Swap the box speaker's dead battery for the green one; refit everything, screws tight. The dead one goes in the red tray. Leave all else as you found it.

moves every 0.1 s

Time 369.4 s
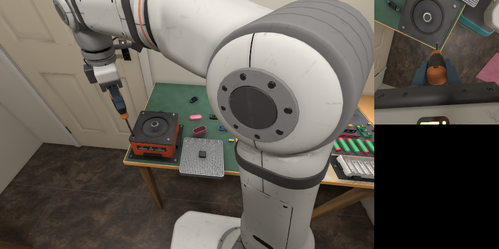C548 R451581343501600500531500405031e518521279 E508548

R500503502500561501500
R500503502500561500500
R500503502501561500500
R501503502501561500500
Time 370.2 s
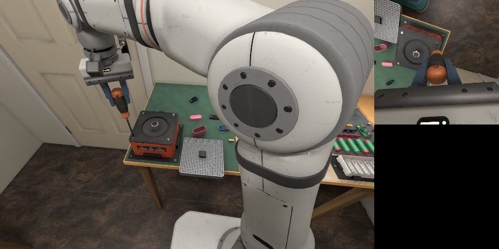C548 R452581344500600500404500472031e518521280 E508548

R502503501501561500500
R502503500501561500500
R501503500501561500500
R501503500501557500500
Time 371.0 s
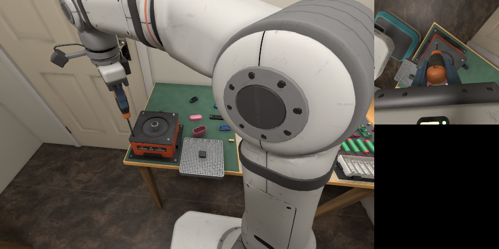C548 R453581344499600500447500585031e519520279 E508548

R500499501
R500494501501497499500
R500494501501477500500
R500496501501454500500
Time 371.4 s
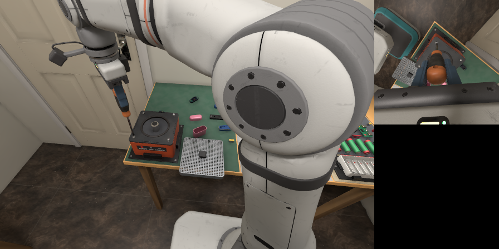C548 R453580344500600500443500582031e519520278 E508548

R499499501500443500500
R498500501500441499500
R498499501500440500500
R498499500500440500500
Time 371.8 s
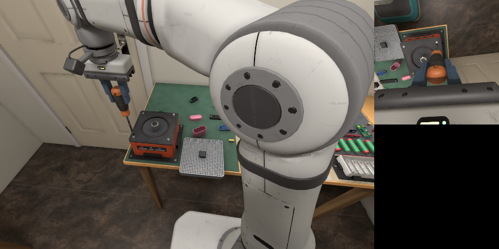C548 R452580344500600500400500505031e518520279 E508548

R499500500500440500500
R499500499500440500500
R498500499500440500500
R498499499500440499500
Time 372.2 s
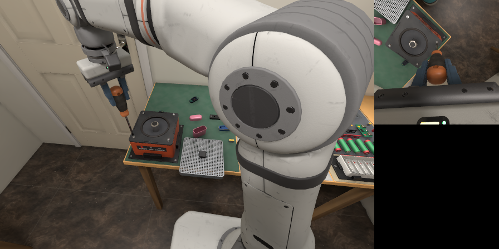C548 R452580344500600500431500428031e518520279 E508548

R499499499500440499500
R499499498500441500500
R500500498500441500500
R500500498500440500500
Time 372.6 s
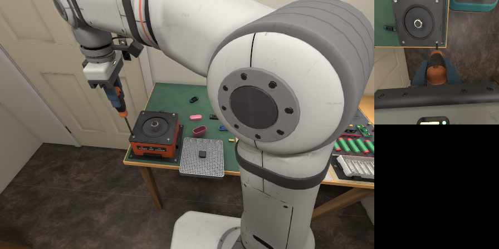C548 R451580343500600500509500400031e518520279 E508548

R500500498500440500500
R501499498500440500500
R502499498500440500500
R502500499500440500500
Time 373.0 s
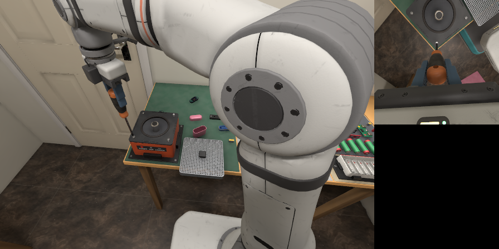C548 R451580343500600500575500433031e518520278 E508548

R501500499500440500500
R501500499500440500500
R502500500500440500500
R502500500500444500500
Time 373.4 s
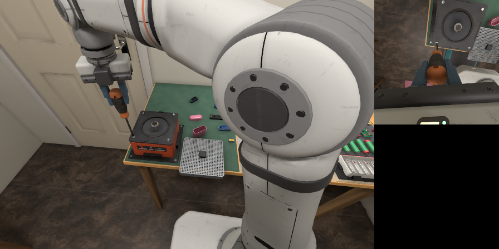C548 R452580342500600500599500513031e519520278 E508548

R501504500500464500500
R500508500500490500500
R500507500500522500500
R499503500500546500500
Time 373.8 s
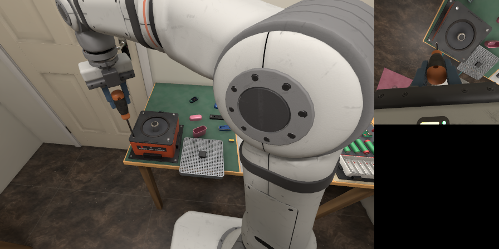C548 R452581342500600500587500548031e519520278 E508548

R498503500500558500500
R498503501499560500500
R498503501499560500500
R498503501500561500500
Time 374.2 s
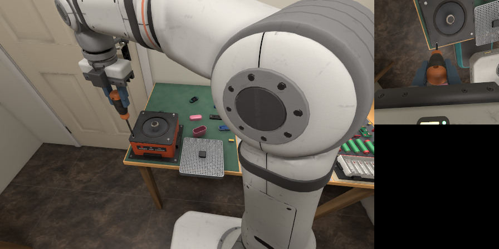C548 R452581343500600500596500471031e518520278 E508548

R498503501500561500500
R499503502500561500500
R499503502500561501500
R499503502500561500500
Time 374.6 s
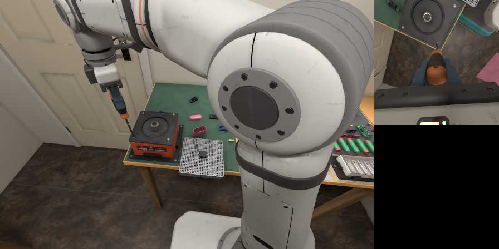C548 R451581343500600500531500405031e518520279 E508548

R500503502500561500500
R500503503500561501500
R501503502501561501500
R501503502501561500500
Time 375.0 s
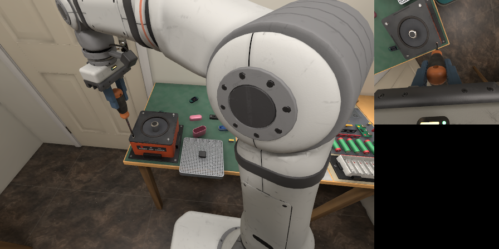C548 R452581344500600500449500414031e518521279 E508548

R501503502500561500500
R501503502500561500500
R502503501501561500500
R502503501501561500500
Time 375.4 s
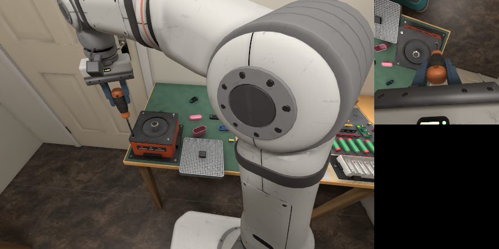C548 R452581344500600499402500483031e518521279 E508548

R502503500501561500500
R501503500500561500500
R501503500501561499500
R501503500501557500500
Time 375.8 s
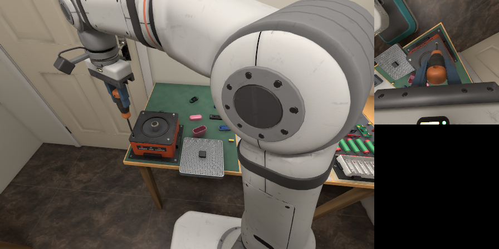C548 R453581344500600500422500563031e518520279 E508548

R501503500500537500500
R501503501500516500500
hold
hold
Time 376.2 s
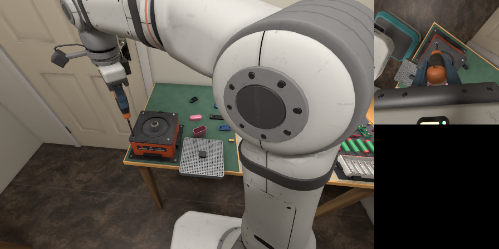C548 R453581344499600499447500585031e519520279 E508548

R500498500
R500494500501496499500
R500493501501477499500
R499496501500455500500
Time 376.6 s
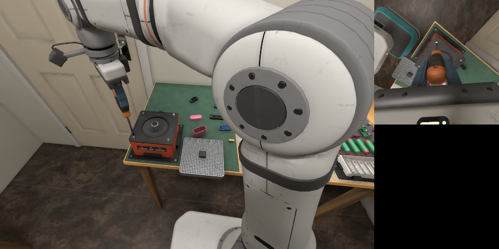C548 R453580344500600500436500577031e519520279 E508548

R499500502500443500500
R499500501500440500500
R499499500500440500500
R498500500500440500500
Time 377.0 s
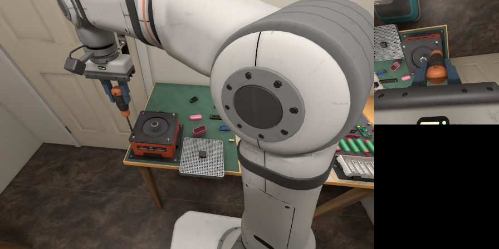C548 R452580344500600500400500505031e518520279 E508548

R498500500500441500500
R498499500500441500500
R498499499500440500500
R498500499500440500500
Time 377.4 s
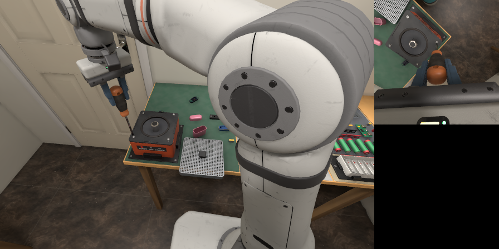C548 R452580344500600500431500428031e518521279 E508548

R499500498500440499500
R500499498500440499500
R500500498500440500500
R500500498500440500500
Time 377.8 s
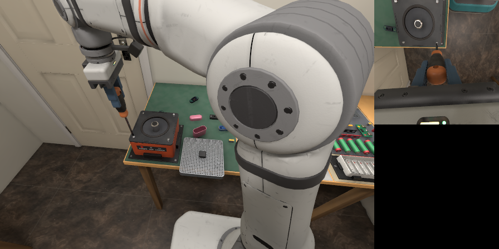C548 R451580343500600500509500400031e518521279 E508548

R500500498500440500500
R500499498500440500500
R501499499500440500500
R502499499500440500500
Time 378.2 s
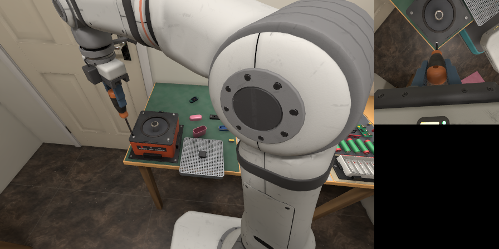C548 R451580343500600500581500442031e518520278 E508548

R502500499500441500500
R502500499500441500500
R502500500500440500500
R502501500500444500500
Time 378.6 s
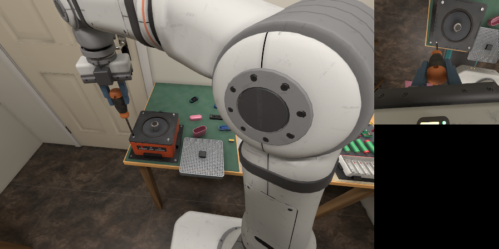C548 R452580342500600500597500523031e519520278 E508548

R501504500500464500500
R500508500500489500500
R499507500500521500500
R499503500500546500500
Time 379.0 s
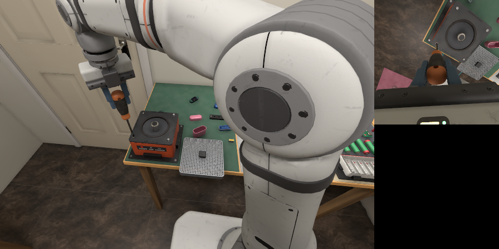C548 R452582342500600501591500542031e519520278 E508548

R498503500499558500500
R498503501499560500500
R498503501500560500500
R498503501500561500500
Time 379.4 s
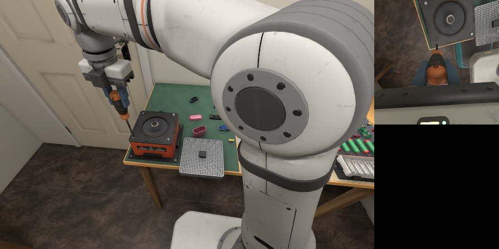C548 R452582343500600500592500462031e518520278 E508548

R498503501500561500500
R499503502500561500500
R499503502500561500500
R499503502500561501500
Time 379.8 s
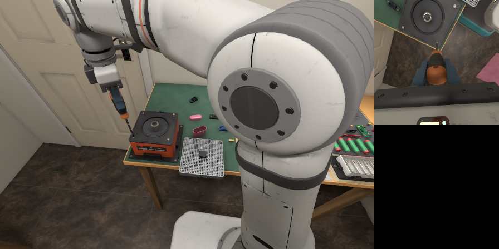C548 R451582343501600500531500405031e518521279 E508548

R500503502500561501500
R500503502500561501500
R500503502500561500500
R500503502500561500500
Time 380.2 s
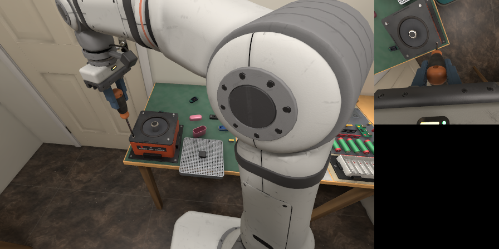C548 R451582344500600500449500414031e517521279 E508548

R501503502501561500500
R502503502501561501500
R502503501501561500500
R502503501501561500500
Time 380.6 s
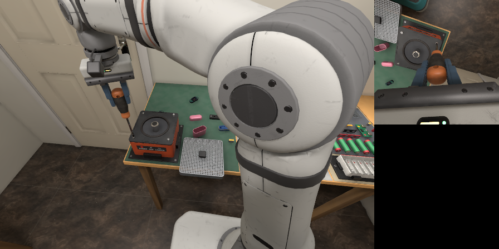C548 R452582344500600499402500483031e518521279 E508548

R501503500501561500500
R502503500501561500500
R501503500500561500500
R501503500500557500500
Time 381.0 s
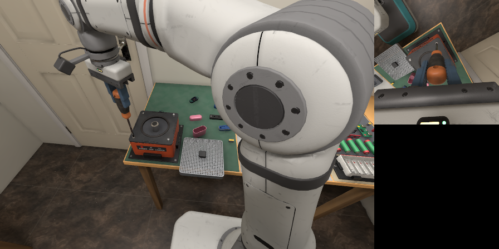C548 R453582344500600500416500554031e519520279 E508548

R501503500500537499500
R500503500501516499500
hold
hold
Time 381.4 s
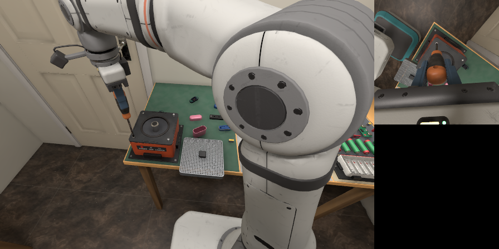C548 R453582343500600500447500585031e519520279 E508548

R501498501500500500500
R501494501500496500500
R500494501500477500500
R499497501501455499500
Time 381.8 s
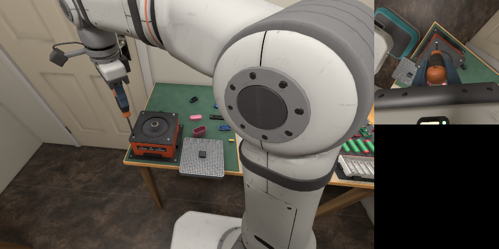C548 R453580344500600500436500577031e519520279 E508548

R498500502500443500500
R499499501500440500500
R499499501500440500500
R498499500500441500500
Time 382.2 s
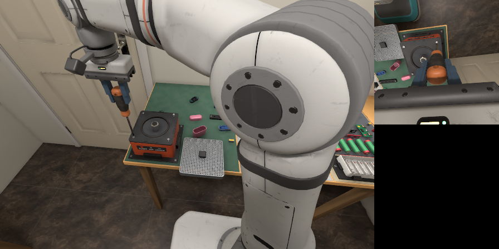C548 R453580344500600500401500515031e518520279 E508548

R498500500500441500500
R498500499500440500500
R499499499500440500500
R499499499500440500500
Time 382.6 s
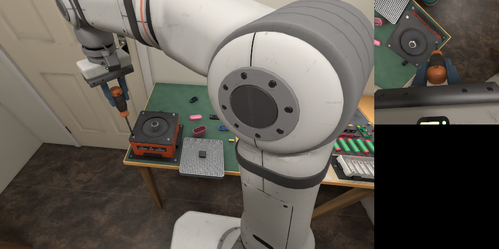C548 R452580344500600500423500436031e518521279 E508548

R499500499500440500500
R499500498500440500500
R499500498500440500500
R500499498500440500500
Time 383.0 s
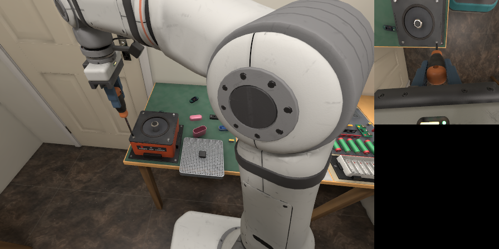C548 R451580343500600500509500400031e518521279 E508548

R501499498500440500500
R501499498501440500500
R501500498500441500500
R501500499500441500500
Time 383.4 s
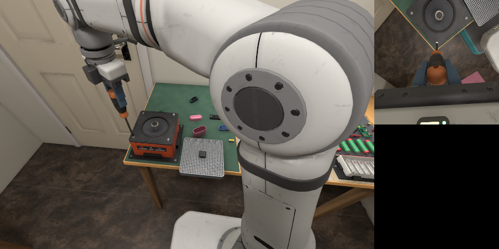C548 R451580343500600500575500434031e518520278 E508548

R502500500500440500500
R502500499500440500500
R502499499500440500500
R501501500500444500500
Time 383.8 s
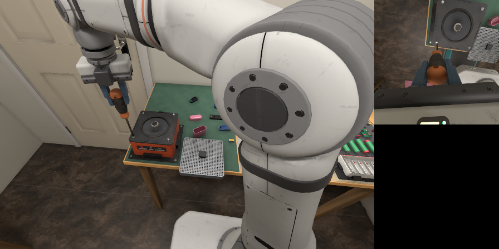C548 R452580342500600500597500523031e519520278 E508548

R501505501500464500500
R501508500500490500500
R500506500500521500500
R499503499500545500500
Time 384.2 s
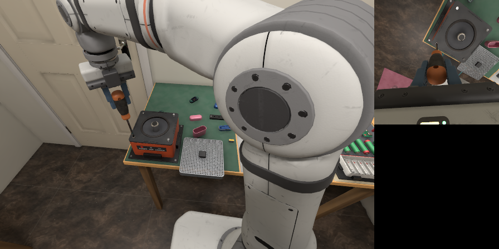C548 R452582342500600500588500548031e519520278 E508548

R498503500500558500500
R498503500499561500500
R498503501499561500500
R498503501499561500500
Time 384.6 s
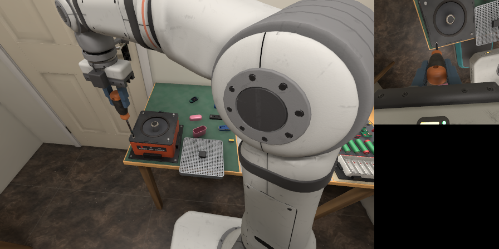C548 R452582343500600500596500471031e518520278 E508548

R498503501500561500500
R498503502500561500500
R499503502500561500500
R499503502500561501500
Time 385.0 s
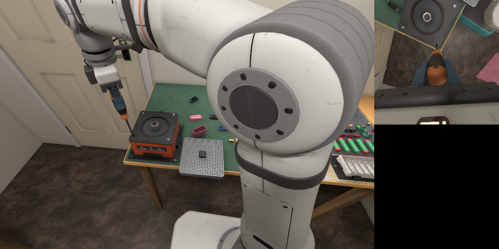C548 R451582343501600500531500405031e518521279 E508548

R500503502500561501500
R500503502500561500500
R500503502500561500500
R501503502501561500500
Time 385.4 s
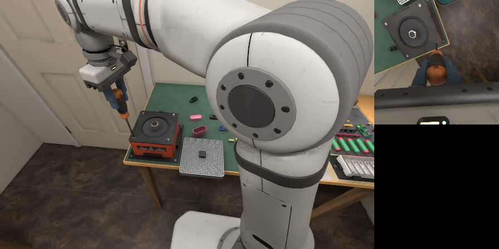C548 R451582344501600500458500409031e518521279 E508548

R501503502501561500500
R501503502501561500500
R502503501501561500500
R502503501501561500500
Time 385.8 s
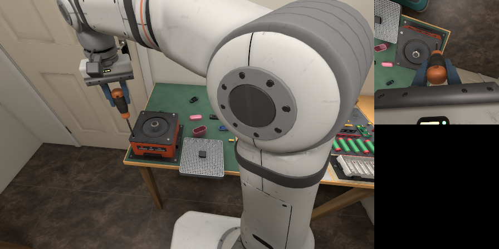C548 R452582344500600499404500472031e518521279 E508548

R502503501501561500500
R502503500501561500500
R502503500501561500500
R501503500501557500500
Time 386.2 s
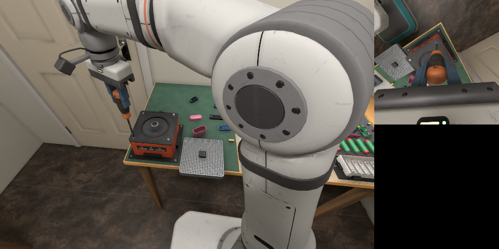C548 R453582344499600500422500563031e519520279 E508548

R501503500500537499500
R500503501500516499500
hold
hold
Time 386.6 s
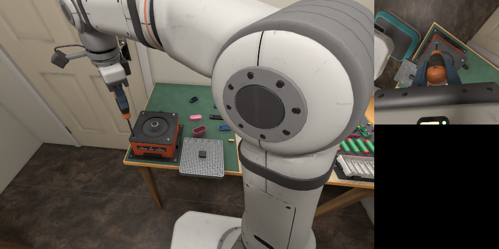C548 R453582344500600499447500585031e519520279 E508548

R501498500
R501494500501496500500
R500494501501476500500
R499496501500455500500
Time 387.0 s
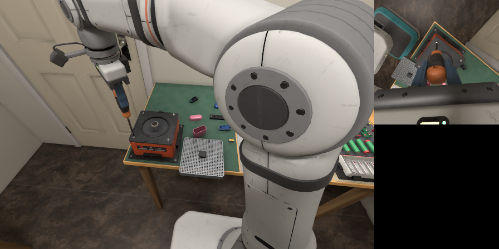C548 R453580344500600500436500577031e519520278 E508548

R498500501500443499500
R499500501500441500500
R499499500500440500500
R498499501500440500500
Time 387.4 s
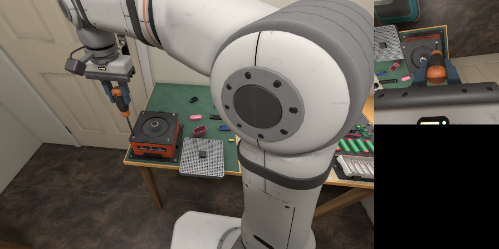C548 R452580344500600500400500505031e518520279 E508548

R498500500500440500500
R498500500500441500500
R499499499500441500500
R499499499500440500500
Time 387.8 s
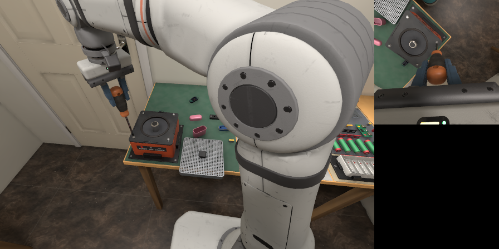C548 R452580344500600500423500436031e518521279 E508548

R499500498500440500500
R499500498500440500500
R499500498500440500500
R500499498500440500500
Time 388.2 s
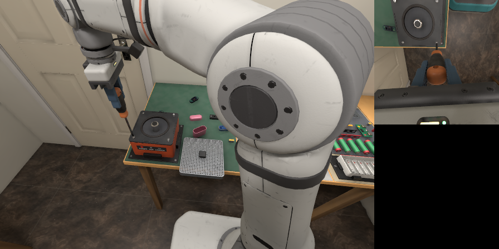C548 R451580343500600500498500400031e518521279 E508548

R501499498500440500500
R501499498500440500500
R501500499500440500500
R501500499500440500500
